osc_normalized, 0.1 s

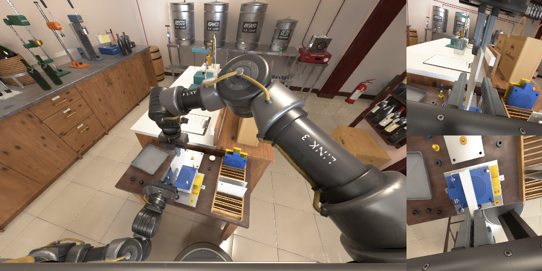R 504 119 1116, 0 0 -100, -27 -96 0, 3. L 439 136 1075, 96 -26 0, -26 -96 0, 26. Base. Head 0 46. Camera 131 0 1616, 70 0 -72, 0 -100 0

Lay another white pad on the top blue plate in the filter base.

[0.000, 0.000, 0.000, 0.000, 0.000, 0.000, 1.00, 0.000, 0.000, 0.000, 0.000, 0.000, 0.000, 1.00, 0.000, 0.000, 0.000, 0.000, 0.000]
